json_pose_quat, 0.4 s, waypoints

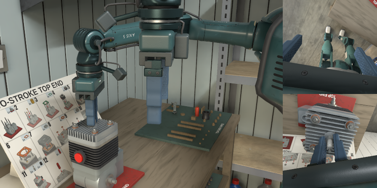R 561 -63 221, 1 -1 -100, -5 100 -1, 16. L 357 179 359, 0 0 -100, 0 -100 0, 110. Base. Camera 307 642 516, 16 -94 -29, -99 -17 0
{"right": {"position": [0.561, -0.063, 0.221], "rotation": [0.006, -0.026, 1.000, -0.003], "gripper": 0.016}, "left": {"position": [0.357, 0.179, 0.359], "rotation": [0.000, 1.000, 0.001, 0.000], "gripper": 0.110}, "base": [0.000, 0.000, 0.000]}

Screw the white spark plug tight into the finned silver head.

{"right": {"rotation": [0.007, 0.077, 0.997, -0.002], "gripper": 0.000}}
